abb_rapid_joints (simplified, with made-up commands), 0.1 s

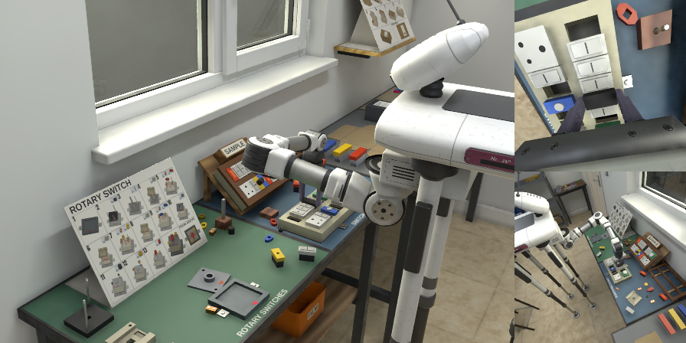R joints -12 101 99 112 83 78 -4, 578 -315 66, 0 0 -100, 100 -8 0, 54. Torso joints 665. Base. Camera -72 1303 971, 43 -80 -42, -88 -48 3
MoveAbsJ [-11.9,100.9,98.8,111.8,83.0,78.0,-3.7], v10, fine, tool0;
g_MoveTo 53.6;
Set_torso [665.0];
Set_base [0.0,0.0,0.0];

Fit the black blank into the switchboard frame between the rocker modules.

MoveAbsJ [-11.6,100.1,99.9,111.6,84.1,77.3,-3.9], v60, fine, tool0;
g_MoveTo 43.8;
Set_base [-0.2,0.0,0.0];
